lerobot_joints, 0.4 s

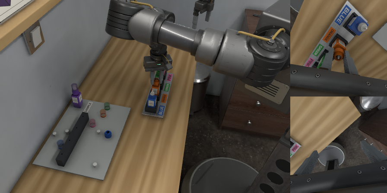R joints 107 33 -112 99 -76 12 155, 541 -265 204, 0 0 -100, 0 -100 0, 110. L joints 97 23 -114 112 -68 -2 142, 465 172 109, 0 0 -100, 58 81 1, 26. Torso joints 767. Base. Camera -69 847 815, 48 -55 -68, -73 -68 3
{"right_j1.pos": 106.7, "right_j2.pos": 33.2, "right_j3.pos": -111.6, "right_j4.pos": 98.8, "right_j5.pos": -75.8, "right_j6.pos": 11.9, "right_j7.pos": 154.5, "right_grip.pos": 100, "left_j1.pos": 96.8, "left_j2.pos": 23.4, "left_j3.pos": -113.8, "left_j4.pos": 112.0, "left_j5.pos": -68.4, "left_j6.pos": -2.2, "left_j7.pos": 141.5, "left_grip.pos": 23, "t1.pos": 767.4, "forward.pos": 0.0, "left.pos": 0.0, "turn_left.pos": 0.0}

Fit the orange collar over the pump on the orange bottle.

{"right_j1.pos": 106.9, "right_j2.pos": 33.2, "right_j3.pos": -111.6, "right_j4.pos": 98.7, "right_j5.pos": -75.9, "right_j6.pos": 12.2, "right_j7.pos": 154.4, "right_grip.pos": 100, "left_j1.pos": 99.7, "left_j2.pos": 22.2, "left_j3.pos": -118.8, "left_j4.pos": 112.4, "left_j5.pos": -63.4, "left_j6.pos": -1.1, "left_j7.pos": 88.6, "left_grip.pos": 14, "t1.pos": 765.3, "forward.pos": 0.0, "left.pos": 0.0, "turn_left.pos": 0.0}
